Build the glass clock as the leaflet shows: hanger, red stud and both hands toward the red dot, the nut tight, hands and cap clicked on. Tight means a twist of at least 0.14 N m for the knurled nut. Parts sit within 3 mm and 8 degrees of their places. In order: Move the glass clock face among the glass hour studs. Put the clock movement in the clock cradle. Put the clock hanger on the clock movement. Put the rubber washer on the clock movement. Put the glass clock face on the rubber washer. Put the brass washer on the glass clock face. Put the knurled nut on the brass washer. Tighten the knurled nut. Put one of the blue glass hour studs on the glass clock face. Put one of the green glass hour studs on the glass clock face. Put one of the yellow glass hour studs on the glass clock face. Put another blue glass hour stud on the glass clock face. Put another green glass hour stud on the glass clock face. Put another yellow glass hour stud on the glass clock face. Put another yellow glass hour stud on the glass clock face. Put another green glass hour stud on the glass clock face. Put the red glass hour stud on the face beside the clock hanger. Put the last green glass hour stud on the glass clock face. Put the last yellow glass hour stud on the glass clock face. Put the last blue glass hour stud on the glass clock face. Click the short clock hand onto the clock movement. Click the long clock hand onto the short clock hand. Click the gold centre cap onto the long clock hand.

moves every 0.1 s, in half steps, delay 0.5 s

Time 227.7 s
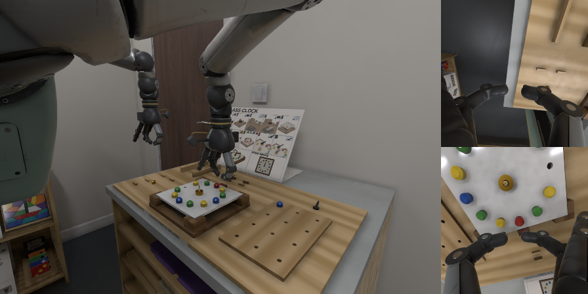C512 R508555394500600501450499586018t500481629i523598633m500517631r477599633e530456326 L433542458500600499575500434018t500519629i523397629m500483630r477398629e363448447

R541538485
R514524494r500502498
hold
Ri500504496
R499498497500500500500
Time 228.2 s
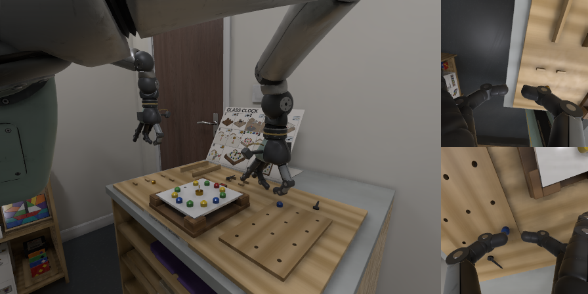C512 R539562383500600501450499586018t500481629i523599633m500517631r477601631e537461313 L433542458500600499575500434018t500519629i523397629m500483630r477398629e362448447

R499498497
R498500499t500502500m500498500
R498508499t500505500m500495500
R498518499m500495500e498508513
R499516497t500504500m500495500
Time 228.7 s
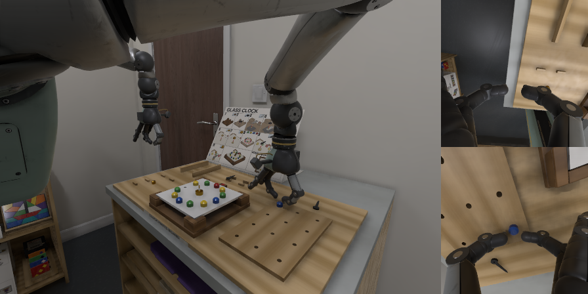C512 R541565383500600501449499586018t500481629i523598633m500517631r477603629e538463313 L433542458500600499575500434018t500519629i523397629m500483630r477398629e362448447

R499508497500498500500t500503500m500495500
R498506499t500499500m500497498r500499501
Rt500501499i500502498m500494496r500495504
Ri500498501r500494505
Ri500497503r500494505
R499494497i500497502r500494505
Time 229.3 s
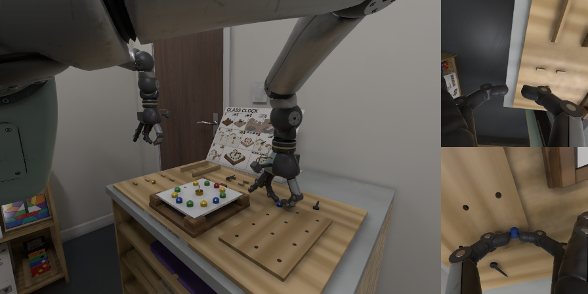C512 R541567383501600501449499586011t500485628i523598633m500513632r477603629e538463314 L433542458500600499575500434018t500519629i523397629m500483630r477398629e363448447

R498484499i500499501r500494505
R491466500i500498501r500493505
R476452503500502500500t500502500i500496502m500497499r500494504
R444448510t500502500i500497502m500498500
R433458513500502500500t500502501i500512490m500500502r500513490
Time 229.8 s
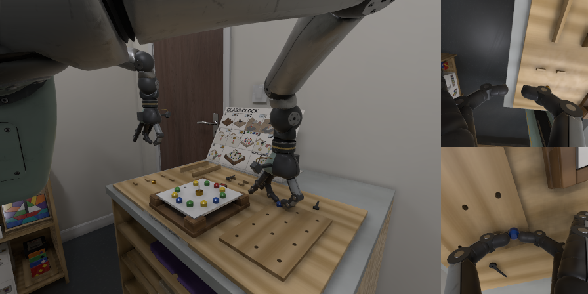C512 R541568383501600501449500586011t500484627i523594637m500513631r477597634e538463314 L433542458500600499575500434018t500519629i523397629m500483630r477398629e363448448

R461478507500502500500t500504501i500513490m500498502
Rt500504501m500497502
Rt500505501
Rt500501500m500503500
R499498497t500496500m500507500
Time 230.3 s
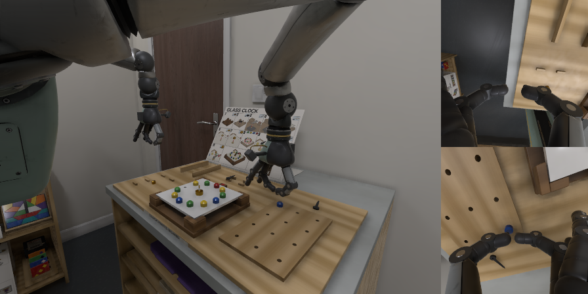C512 R533558385500600501450499586003t500486628i523590639m500507628r477589640e536458315 L433542458500600499575500434018t500519629i523397629m500483630r477398629e362448447

R497496496t500492500m500510500
Rt500492500m500509500
Rt500494500
R501498498
hold
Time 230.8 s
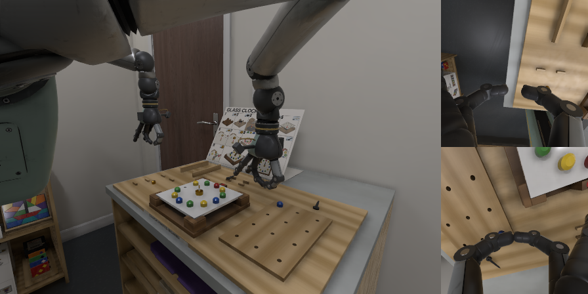C512 R530556385500600501450499587000t500490629i523602629m500507631r477602629e536458315 L433542458500600499575500434018t500519629i523397629m500483630r477398629e363448447

hold
R507504495
R520510492
R537522489
R552530486501498498500
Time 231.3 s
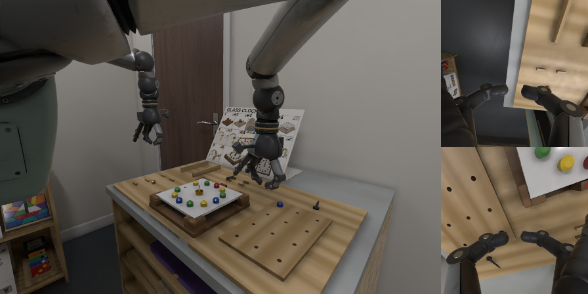C512 R530556385500600501450499587018t500482629i523602629m500517631r477602629e536458315 L433542458500600499575500434018t500519629i523397629m500483630r477398629e362448447

R545532487
R522530491
R506520496
R501508498
hold
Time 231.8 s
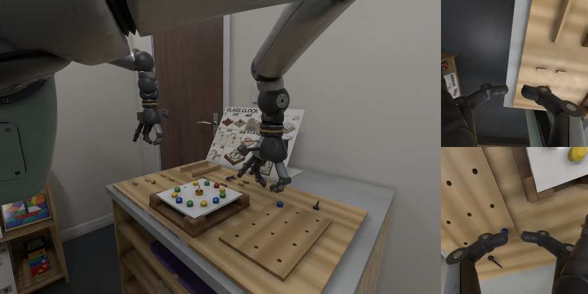C512 R538561384501600501450500587018t500481629i523602629m500517631r477602629e537460314 L433542458500600499575500434018t500519629i523397629m500483630r477398629e362448447

hold
R499508497
R499516497502500501500
R499516497
R499508497
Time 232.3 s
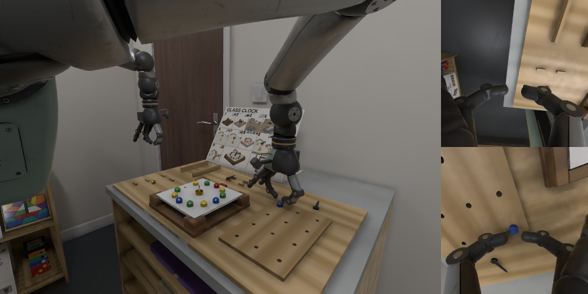C512 R541565383501600501450500586018t500481629i523602629m500517631r477602629e538463313 L433542458500600499575500434018t500519629i523397629m500483630r477398629e362448447

hold
hold
hold
Rt500505500m500496500
Rt500506500m500495500
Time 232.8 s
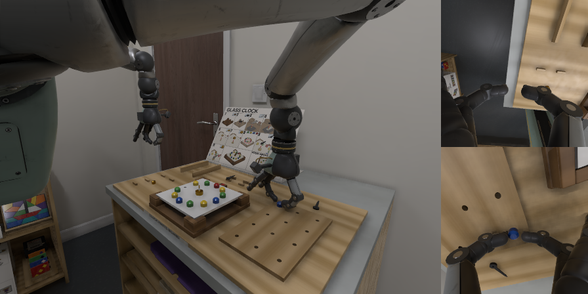C512 R541568383501600502449499586018t500481629i523602629m500517631r477602629e538465313 L433542458500600499575500434018t500519629i523397629m500483630r477398629e362448447

Rt500506500m500495500
Rt500500499m500499500
Rt500501498i500498501m500497498r500499501
Ri500494505m500496497r500496503
Rt500503498i500494505m500495497r500494505
Rt500502499i500494505r500494505
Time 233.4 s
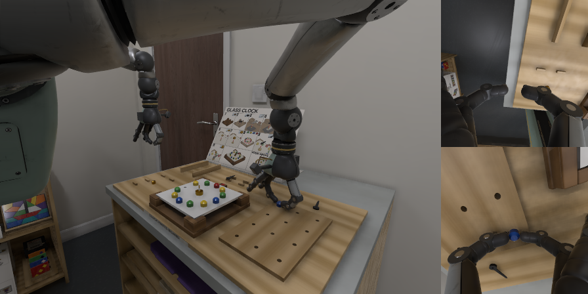C512 R541568383501600502450499586012t500484629i523602629m500514631r477602629e538465313 L433542458500600499575500434018t500519629i523397629m500483630r477398629e362448447

Ri500494505m500497499r500494505
Ri500493505r500494504
Rr500497502
R498498499
R498494499i500498501r500497502
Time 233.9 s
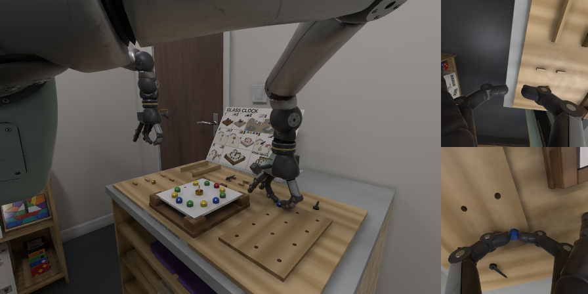C512 R541568383501600502450499586011t500484628i523597634m500513630r477598633e538465313 L433542458500600499575500434018t500519629i523397629m500483630r477398629e362448447

R499490497i500498501
R499486497
R496476500t500503499i500498501r500498501
R488460501e493474501
R463452506
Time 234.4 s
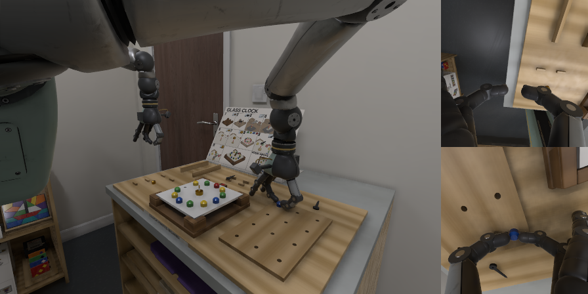C512 R541568383501600502449499586011t500484629i523589639m500513630r477592638e538465313 L433542458500600499575500434018t500519629i523397629m500483630r477398629e362448447

R426448514500502500500r500498501
R399458518500504500500
R389468525500506500500
R385480525e473488554
R379488526499504502500e467488562
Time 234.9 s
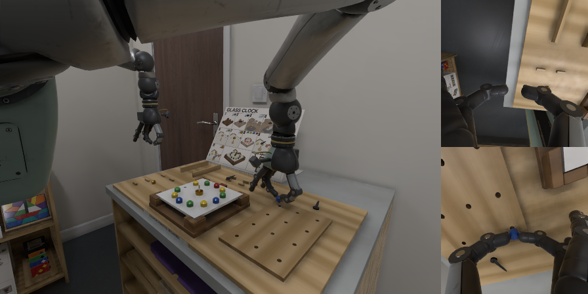C512 R539561383501600502450499586011t500485629i523587641m500513630r477588640e537460313 L433542458500600499575500434018t500519629i523397629m500483630r477398629e362448447

R377492525500504500500
R377498525500504500500
R383506524499504502500
R392512524499504502500
R412520518500504500500
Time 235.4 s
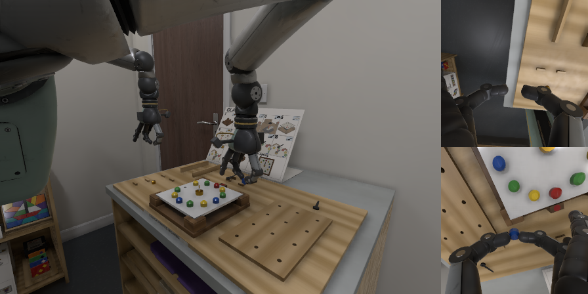C512 R511553389501600502453499588011t500485629i523587641m500513630r477587641e531455323 L433542458500600499575500434018t500519629i523397629m500483630r477398629e363448447

R445526508
R477520502
R494510499501500503500
R499502497
hold
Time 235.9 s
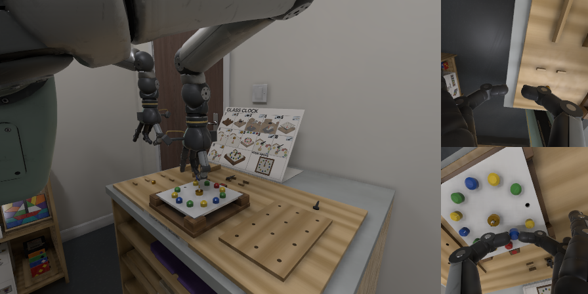C512 R479555397501600501456500590011t500485629i523587641m500513630r477587641e519458342 L432542458500600499575500434018t500519629i523397629m500483630r477398629e363448447

hold
R499500497
R500502496
R500506496
R500510496
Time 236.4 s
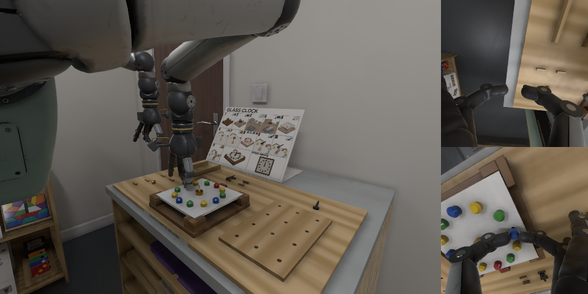C512 R474559398500600501457499590011t500485629i523587641m500513630r477587641e518460344 L433542458500600499575500434018t500519629i523397629m500483630r477398629e363448447

R499510497e495502506
R499506497
hold
hold
Rt500502499 L522504488
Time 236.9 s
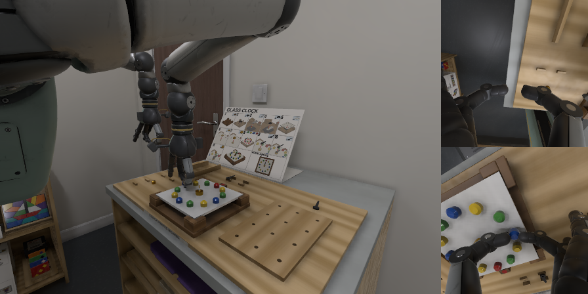C512 R474560397500600501457499590011t500485629i523587641m500513630r477587641e519461344 L433542458500600499575500434018t500519629i523397629m500483630r477398629e363448447

Rt500501499m500498499 L546510481
Rt500499500m500501500 L581516469
R502494496 L608522458
R504478496500498500500t500499500 L623524452
R510462489500492500500t500497500i500505497m500503500r500505497 L628522450e633508480
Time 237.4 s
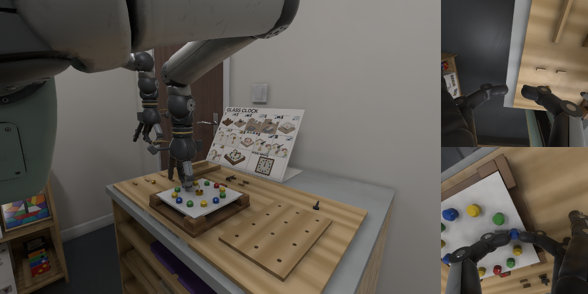C512 R474561397500600501457499590011t500485629i523587641m500513630r477587641e518461344 L433542458500600499575500434018t500519629i523397629m500483630r477398629e364448448

R531450469500478500500i500510493r500510493 L626522450e632512470
R557450448500462500500i500512492r500512492 L626522450
R575456435500452500500i500510493r500510492 L629524449
R582468431500448500500i500506495r500506495e543470410 L627528452503500499500
R584476431500446500500i500503497r500503497e538474407 L622536454
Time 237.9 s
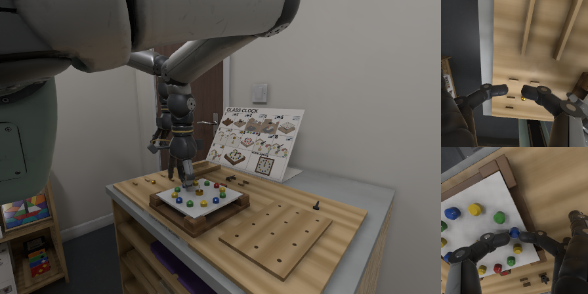C512 R475558397500600501456499590013t500484629i523587641m500514630r477587641e519458343 L459548449499600499575500434018t500519629i523397629m500483630r477398629e394448446

R583480430500444500500i500502498r500502498 L608544458
R580484431498444499500i500504496 L572546473
R579486432498446499500i500504496 L533540488
R581486433499444497500r500503498e518496411 L508524497
R578490434499444497500e512496414
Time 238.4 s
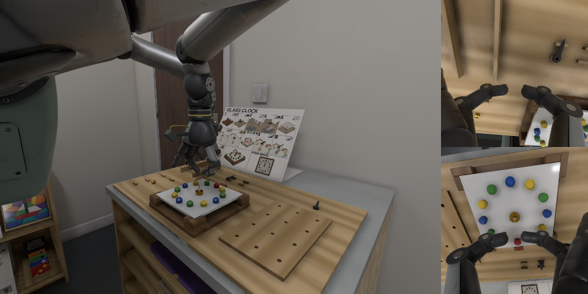C512 R492547383500600501425499566017t500482629i523600632m500517630r477598633e530449320 L494555437499600500575501434018t500519629i523397629m500483630r477398629e427456433

R580492431498444499500r500504496e508502417 L496500503
R582492431498444499500r500504497e507508420 L497498501
R583494434500444500500e504510426
R583496432500442500500e499512430
R581498433499444497500e498514438
